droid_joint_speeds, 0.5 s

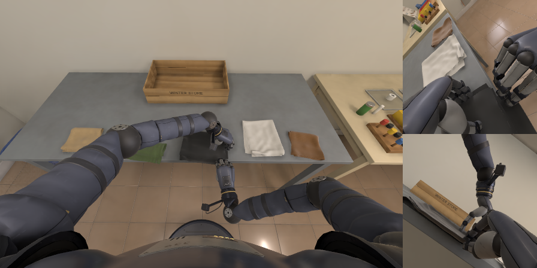R joints 35 25 -116 85 -64 -91 129, 435 -75 15, 81 11 -58, 57 7 82, 0, tips 15 40 125, 20 52 126, 4 51 126, -13 47 121, -27 49 109. L joints 59 2 -92 57 79 -47 -36, 517 -95 21, 4 17 -98, -6 98 17, 50, tips 15 -14 125, 21 -79 126, 4 -79 125, -13 -79 122, -28 -81 109. Torso joints 806. Base. Head 0 55. Camera 122 0 706, 57 0 -82, 0 -100 0

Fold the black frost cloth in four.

[0.04, 0.05, 0.00, 0.04, 0.00, 0.04, 0.01, 1.00, 0.000, 0.000, 0.000, 0.000, 0.000, 0.000, 0.000, 0.000, 0.000, 0.000, 0.000, 0.000, 0.000, 0.000, 0.000, 0.00, 0.00, 0.00, 0.00, 0.00, 0.00, 0.00, 0.47, 0.000, 0.000, 0.000, 0.002, -0.003, 0.001, 0.000, 0.000, 0.000, 0.000, 0.000, 0.000, 0.000, 0.000, 0.000, 0.000, 0.000, 0.000, 0.000, 0.00, 0.00]
